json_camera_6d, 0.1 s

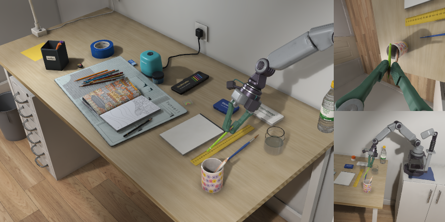R 197 54 1295, -46 85 26, 83 30 48, 6. Camera 1051, -5 -80 -60
{"arm": {"position": [0.197, 0.054, 1.295], "rotation": [-0.326, -0.437, 0.838, 0.827, 0.298, 0.477], "gripper": 0.006}}

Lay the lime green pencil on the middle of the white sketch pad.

{"arm": {"position": [0.188, 0.036, 1.323], "rotation": [-0.450, -0.585, 0.675, 0.726, 0.200, 0.658], "gripper": 0.000}}
